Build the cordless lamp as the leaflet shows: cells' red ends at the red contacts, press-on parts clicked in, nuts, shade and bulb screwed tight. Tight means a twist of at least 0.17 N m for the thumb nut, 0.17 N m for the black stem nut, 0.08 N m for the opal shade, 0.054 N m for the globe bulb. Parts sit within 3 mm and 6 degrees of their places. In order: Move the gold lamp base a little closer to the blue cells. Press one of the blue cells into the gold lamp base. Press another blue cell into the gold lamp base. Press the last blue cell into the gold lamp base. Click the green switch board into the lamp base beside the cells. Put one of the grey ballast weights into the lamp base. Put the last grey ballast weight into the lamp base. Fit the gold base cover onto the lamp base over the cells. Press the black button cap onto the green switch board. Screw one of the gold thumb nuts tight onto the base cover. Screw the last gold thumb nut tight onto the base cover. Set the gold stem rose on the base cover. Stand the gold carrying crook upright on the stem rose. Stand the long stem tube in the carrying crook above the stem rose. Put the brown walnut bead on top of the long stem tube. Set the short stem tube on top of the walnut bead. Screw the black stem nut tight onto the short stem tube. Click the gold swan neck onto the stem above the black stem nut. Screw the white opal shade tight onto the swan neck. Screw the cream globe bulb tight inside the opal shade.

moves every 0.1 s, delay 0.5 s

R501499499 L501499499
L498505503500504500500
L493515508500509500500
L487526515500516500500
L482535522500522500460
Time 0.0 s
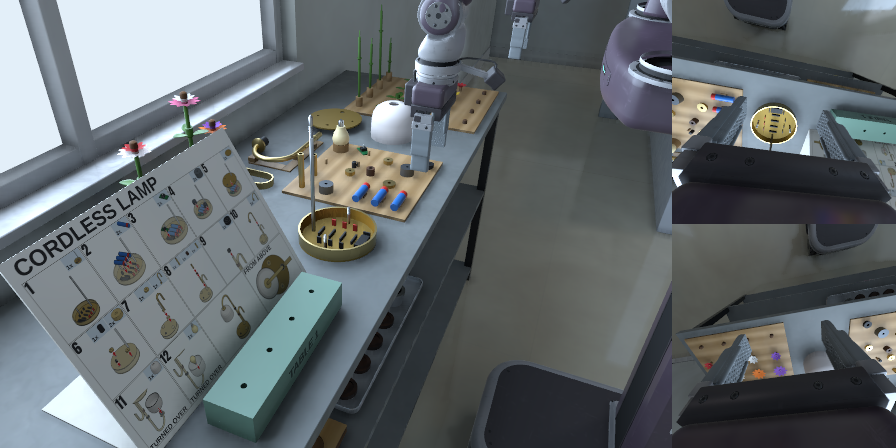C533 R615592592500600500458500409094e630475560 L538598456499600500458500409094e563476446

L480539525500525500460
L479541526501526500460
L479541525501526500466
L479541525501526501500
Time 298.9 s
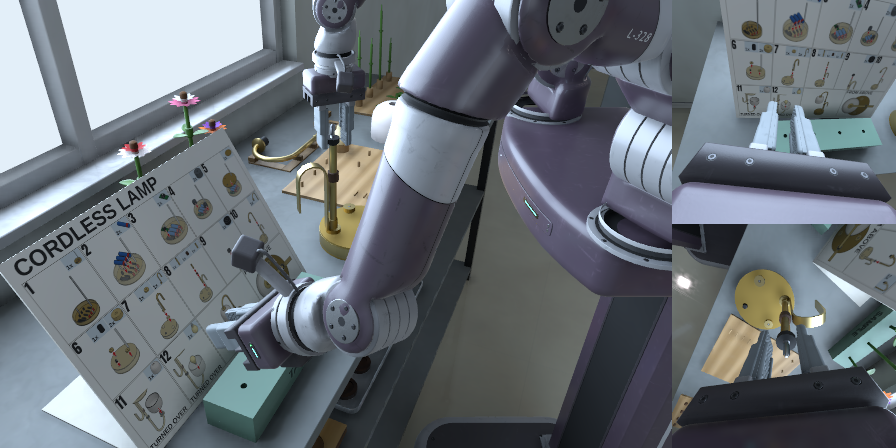C533 R499599470500600501407500463032e549493470 L467608364431555548557500582020e534515349

R501495501500497500500
R501496500500479500500
R501498500499463500485
R501500501499472499500
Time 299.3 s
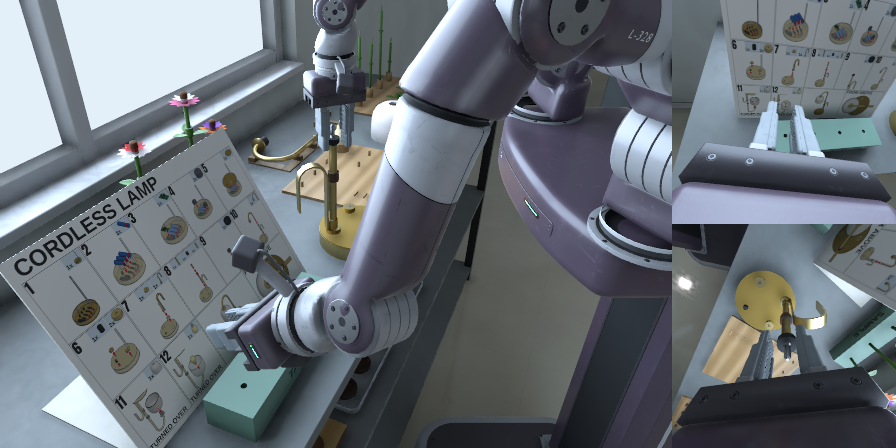C533 R499599470500600501407500464031e549493470 L467608364431555548557500582020e534515349

R502500501500489499500
hold
hold
R503500501500501500500
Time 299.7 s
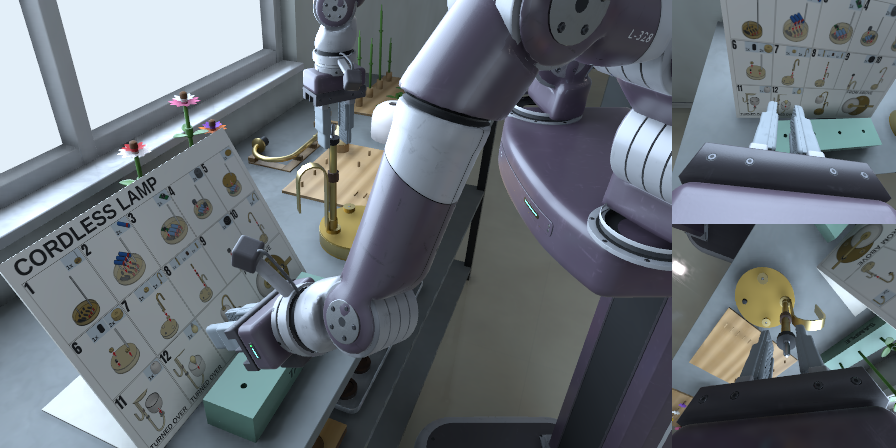C533 R499598470500600501417500445031e549493470 L467608364431555548557500582020e534515349

hold
hold
R503500501500503500500
R503501501500505500500
R503501501500506500500
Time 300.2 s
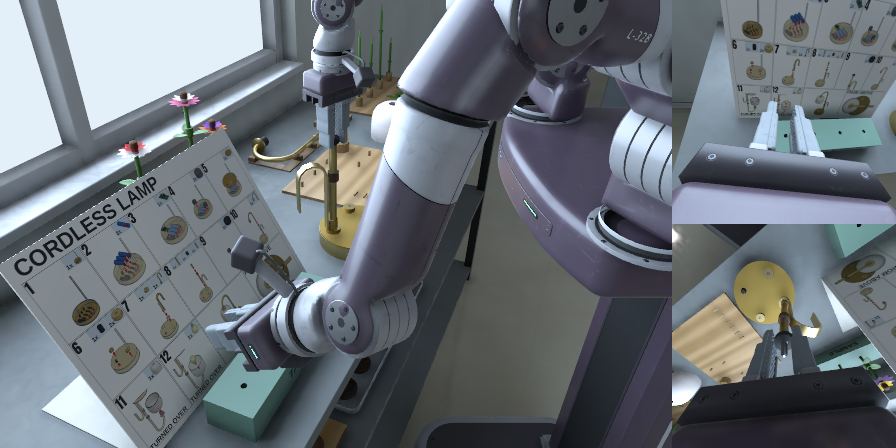C533 R499598470500600500428500431022e549493470 L466608364431555548557500582020e534514349

R503501501500506500500
R503502501500507500500
R503502501500507500500
R504502501500506500500
R504503502500506500500
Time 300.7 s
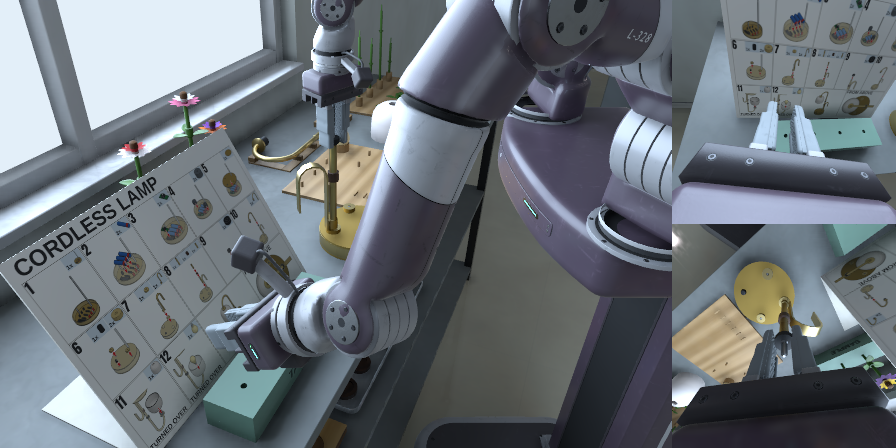C533 R499598470500600501425500433022e549493470 L466608364431555548557500582020e534514349

R504503502500507500500
R504503501500507500500
R504504501500506499500
R504504502500506499500
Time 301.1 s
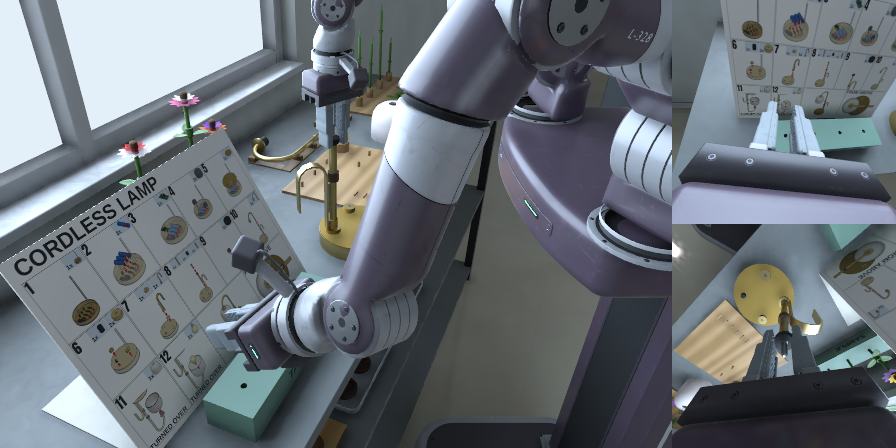C533 R498598470500600501420500440022e549493470 L466609364431555548557500582020e534515349

R504504502500507499500
R504505502500507499500
hold
hold
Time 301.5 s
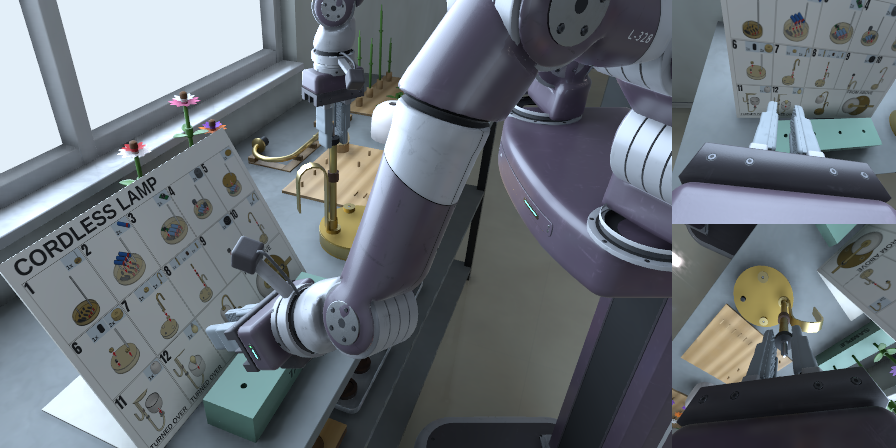C533 R498598469500600501416500446022e549493470 L466609364431555548557500582020e534515349

R504505502500510499500
R504505502500517500500
R504505502500512500500
R504505502500505499500
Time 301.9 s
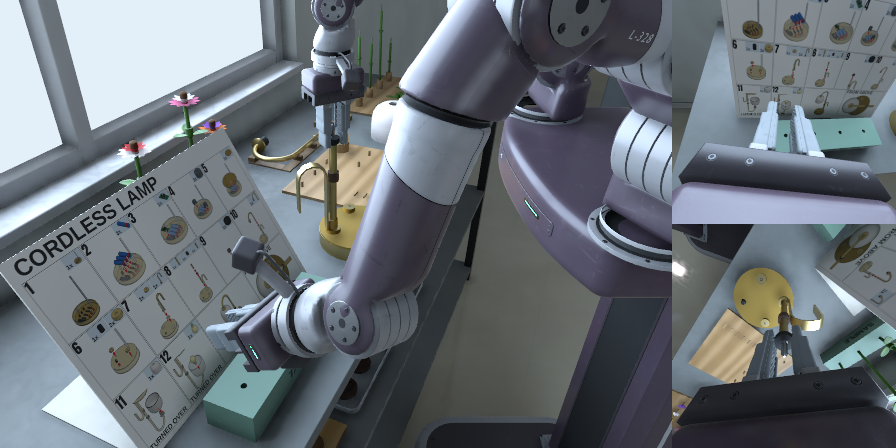C533 R498598469500600500412500453022e549493470 L467609364431555548557500582020e534515349

hold
hold
R504505502500510499500
R504505502500517499500
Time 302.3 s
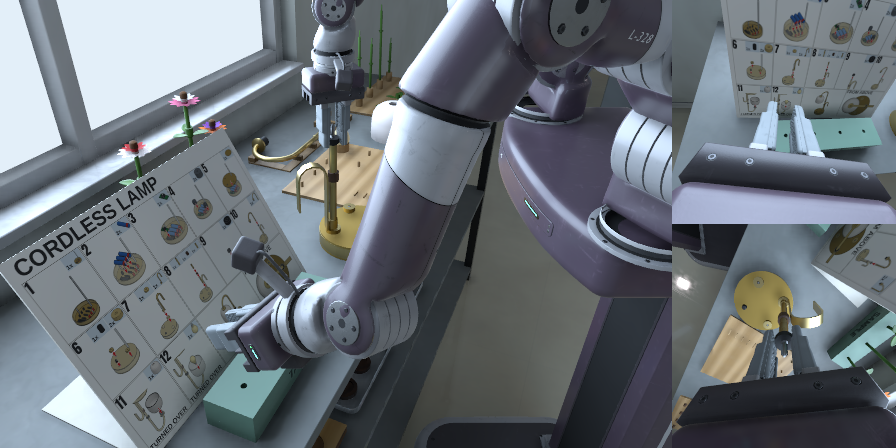C533 R498598469499600500406499465022e549493470 L466609364431555548557500582020e534515349

R504505502500513499500
hold
R504505502500503499500
hold
